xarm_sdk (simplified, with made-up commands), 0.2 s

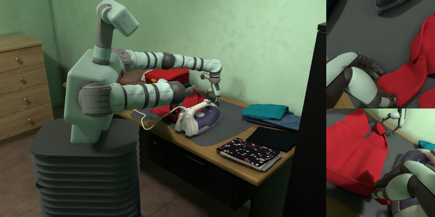R 352 285 53, -16 14 -98, 86 50 -7, 0, tips 12 36 105, 19 44 106, 4 40 105. L 563 524 29, -43 34 -84, -65 53 54, 40, tips 13 -13 104, 18 -66 105, 3 -66 105. Camera 331 -1213 788, -2 91 -42, 100 2 -1
right.set_servo_cartesian([352.0, 285.1, 53.2, -176.0, -11.8, 119.1])
right.set_gripper_position(0)
right.move_thumb(12.2, 36.1, 105.2)
right.move_index(18.6, 44.5, 106.2)
right.move_middle(3.8, 40.2, 104.6)
left.set_servo_cartesian([563.1, 523.8, 28.8, 147.0, -0.4, -128.9])
left.set_gripper_position(426)
left.move_thumb(12.9, -12.8, 104.2)
left.move_index(17.6, -65.8, 105.0)
left.move_middle(3.5, -65.8, 105.2)

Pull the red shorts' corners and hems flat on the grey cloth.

right.set_servo_cartesian([352.1, 285.1, 53.2, -176.0, -11.8, 119.0])
right.move_thumb(19.6, 79.8, 74.1)
right.move_index(13.6, 12.1, 86.1)
right.move_middle(4.4, 28.2, 96.2)
left.set_servo_cartesian([561.2, 522.3, 28.3, 147.0, -0.4, -128.9])
left.set_gripper_position(323)
left.move_thumb(12.9, -17.8, 104.2)
left.move_index(17.6, -60.8, 105.0)
left.move_middle(3.5, -60.8, 105.2)
